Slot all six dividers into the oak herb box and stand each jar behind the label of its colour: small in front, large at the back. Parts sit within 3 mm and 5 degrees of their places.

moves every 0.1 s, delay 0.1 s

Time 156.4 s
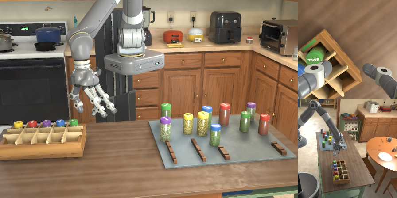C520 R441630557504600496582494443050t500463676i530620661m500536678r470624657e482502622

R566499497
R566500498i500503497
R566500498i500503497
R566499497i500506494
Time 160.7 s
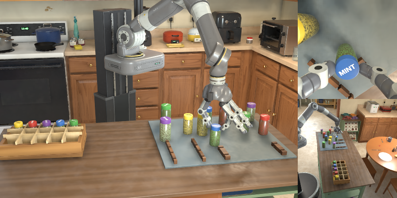C520 R568644552504600497582496443036t500469676i530624657m500528678r470624657e541524635

R500499500t500515495i500492506m500478492r500492506
R500491500t500516495i500492506m500477492r500492506
R500481500i500492506r500492506
R497468501i500492505r500492505e496486510
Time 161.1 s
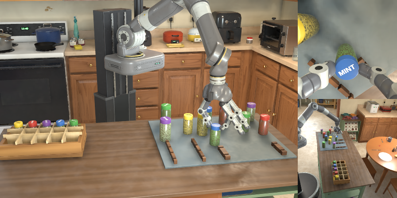C520 R568643552504600497582496443033t500470675i530615665m500526678r470615665e540523635

R492459500i500492505r500492505
R479458500i500493504r500492505
R463462500i500492504r500492505
R449470500
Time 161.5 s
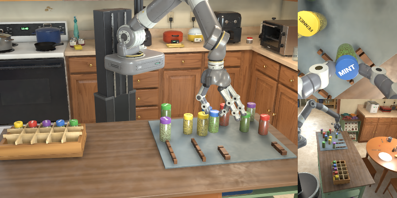C520 R563627552504600497582495444033t500470675i530606671m500526678r470605671e536514640

R440479500i500494503
R437487500i500494503
R436491499e476485500
R435494499
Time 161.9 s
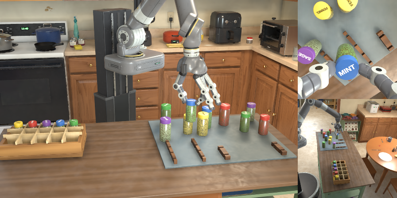C520 R538617552504600497582495444033t500470675i530598675m500526678r470600675e523503641

R436496500
R435497500
R435498500
R435498500
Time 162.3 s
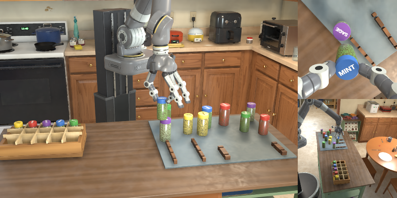C520 R509615552504600497582495444033t500470675i530595676m500526678r470600675e511498640

R436498500e480497491
R435498501e481499490
R436498500
R435498500
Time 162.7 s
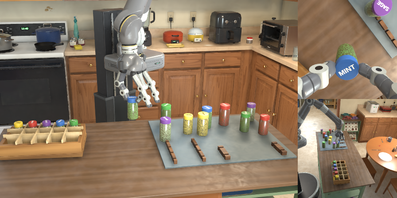C520 R480614552504600497582495444033t500470675i530595676m500526678r470600675e501496636

R435498500
R436498500
R436498500500501501500
R436500500
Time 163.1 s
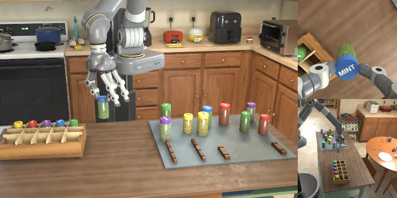C520 R451614551504600498582495444033t500470675i530595676m500526678r470600675e490497629

R436502500e474512480
R439504500e474514480
R445506500e473515482
R458508500e478513486
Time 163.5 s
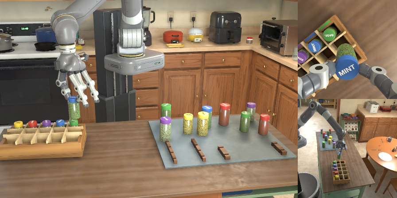C520 R423614551504600498582496443033t500470675i530595676m500526678r470600675e478503621

R471509500
R485509500
R494508501
R498504500
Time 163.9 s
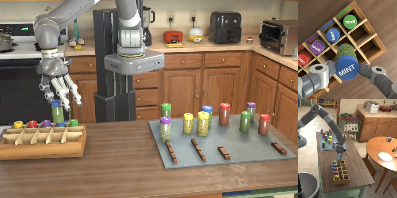C520 R409619551504600498582496443033t500470675i530595676m500526678r470600675e470508615

hold
hold
hold
R501505501
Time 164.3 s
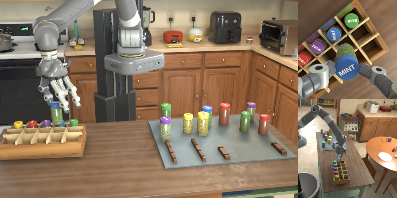C520 R408620551503600498582496443033t500470675i530595676m500526678r470600675e469508615

R501511501
R500516501
R499518500
R500518500
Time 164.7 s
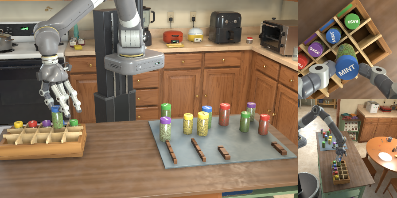C520 R408625551503600498582496443033t500470675i530595676m500526678r470600675e469509614

R500518500
R501521501
R500524500e498511491
R500522500e498511491
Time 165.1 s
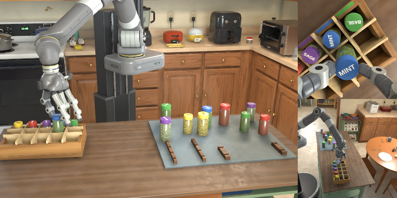C520 R408635551504600498582496443033t500470675i530595676m500526678r470600675e468513611

R500517500e498508494
R500511501e498505496
R500506501e499503498
R501503500e499501499
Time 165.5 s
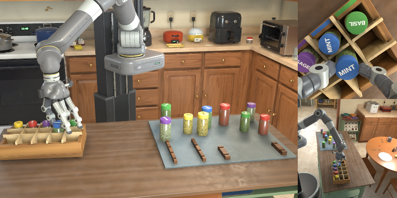C520 R408642551503600498582496443033t500470675i530595676m500526678r470600675e467517607

R501501500e500500499
Re500500499
hold
Rt500512497m500483495
Rt500504499m500494499
Rt500499500m500501500
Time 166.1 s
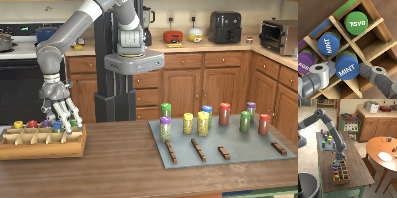C520 R408642551503600497582496443034t500470676i530595676m500527678r470600675e467517607

Rt500498500m500502500
Rt500497500m500503500
Rt500496500m500504500
R500500500t500493500i500514492m500506500r500512493
Rt500495500i500519489r500515491
Rt500497500i500520488r500514491
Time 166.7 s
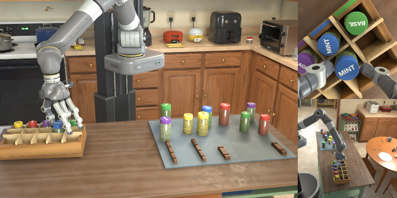C520 R408642551503600498582496443046t500464676i530601673m500533678r470605672e467517607

Ri500517488r500509493
Ri500512491r500506495
Rr500505496
R500498500i500504497r500506495
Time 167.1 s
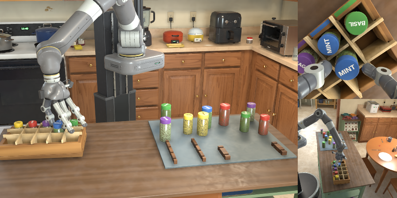C520 R408642551503600497582496443049t500462676i530622659m500535678r470615666e467517607

R500491500
R501483501r500505496
R509477503i500501499r500505496
R521476504i500502498
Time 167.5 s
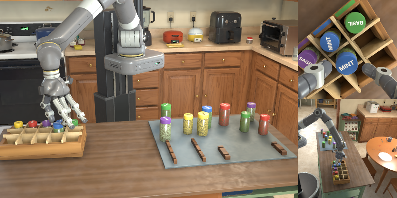C520 R409637552503600497582496443049t500462676i530623659m500535678r470619662e467515609

R538480507500501500500r500505495
R551486510500503500500e533480520
R559491512501504500500e536482522
R562495513501504500500e534483523
